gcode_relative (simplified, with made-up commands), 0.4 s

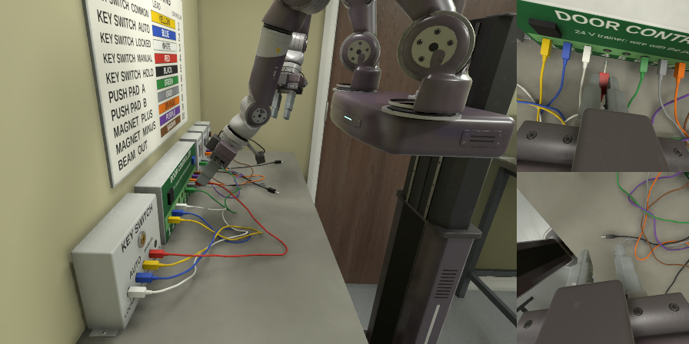R 280 -188 258, 17 34 -92, 86 -50 -2, 31. L 488 11 118, 58 0 -82, -1 -100 -1, 11. Base. Camera 364 727 419, -2 -93 -36, -100 1 4

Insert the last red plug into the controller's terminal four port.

T2 G91 G1 X4.8 Y-2.2 Z-28.5 A0.0 B0.0 C0.3 S0.0
